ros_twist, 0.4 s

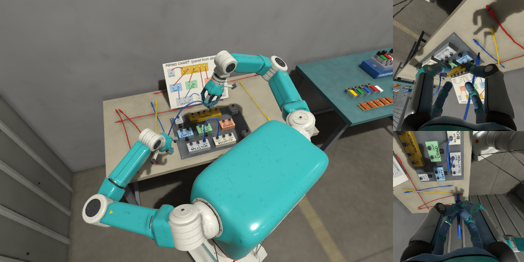R 400 -132 373, 12 26 -96, -32 92 21, 1, tips 0 -3 120, 6 0 123, 0 12 121, -12 0 121. L 422 82 225, 23 -50 -84, 39 83 -39, 40, tips 0 26 123, 26 0 123, 0 -27 123, -27 0 123. Base. Camera -105 369 1075, 47 -40 -79, -65 -76 1

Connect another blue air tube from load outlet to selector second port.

right_twist: {linear: {x: 0.005, y: 0.002, z: -0.001}, angular: {x: 0.00, y: 0.00, z: 0.01}}
right_gripper: {position: 0.000}
right_thumb: {thumb_x: 0.000, thumb_y: 0.000, thumb_z: 0.000}
right_index: {index_x: 0.000, index_y: 0.000, index_z: 0.000}
right_middle: {middle_x: 0.000, middle_y: 0.000, middle_z: 0.000}
right_ring: {ring_x: 0.000, ring_y: 0.000, ring_z: 0.000}
left_twist: {linear: {x: 0.003, y: 0.002, z: -0.002}, angular: {x: 0.00, y: 0.00, z: 0.00}}
left_gripper: {position: 0.039}
left_thumb: {thumb_x: 0.000, thumb_y: 0.000, thumb_z: 0.000}
left_index: {index_x: 0.000, index_y: 0.000, index_z: 0.000}
left_middle: {middle_x: 0.000, middle_y: 0.000, middle_z: 0.000}
left_ring: {ring_x: 0.000, ring_y: 0.000, ring_z: 0.000}
cmd_vel: {linear: {x: 0.001, y: 0.006}, angular: {z: -0.135}}
